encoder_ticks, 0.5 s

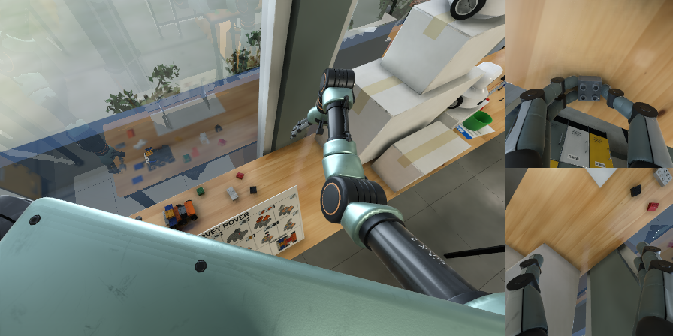R joints 43 -17 58 -12 -102 -81, 614 -90 334, 0 0 -100, 0 100 0, 126, tips 0 -75 146, 12 74 147, -12 74 147. L joints -30 37 68 50 -43 47, 151 521 20, 0 -1 -100, -40 -92 1, 29, tips 0 24 146, 12 -22 147, -12 -22 147. Torso joints 924. Base. Camera 117 18 928, 47 11 -87, 24 -97 0
2542,1860,2707,1909,884,1126,126,0,-75,146,12,74,147,-12,74,147,1703,2471,2818,2616,1556,2581,29,0,24,146,12,-22,147,-12,-22,147,924,0,0,2048

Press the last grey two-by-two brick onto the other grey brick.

2541,1860,2708,1909,884,1125,126,0,-75,146,12,74,147,-12,74,147,1636,2523,2929,2611,1539,2666,10,0,-6,132,12,1,137,-12,-1,138,924,0,0,2048
